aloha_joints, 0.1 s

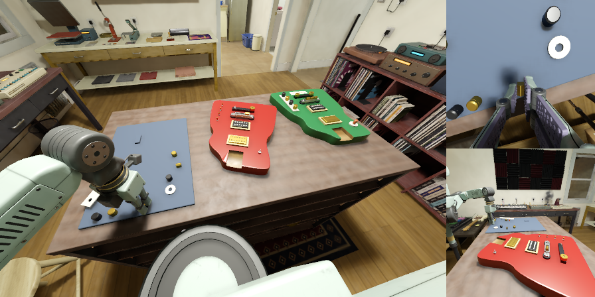R joints -110 100 68 140 67 96 -12, 453 172 34, 0 0 -100, -37 -93 0, 11. Torso joints 617. Base. Head -14 48. Camera 232 -19 465, 65 -16 -74, -24 -97 0
[-1.916, 1.741, 1.194, 2.450, 1.171, 1.670, -0.207, 0.09, 0.617, 0.000, 0.000, 0.000, -0.243, 0.838]

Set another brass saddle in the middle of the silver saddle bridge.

[-1.915, 1.747, 1.178, 2.443, 1.156, 1.676, -0.205, 0.00, 0.617, 0.000, 0.000, 0.000, -0.242, 0.838]
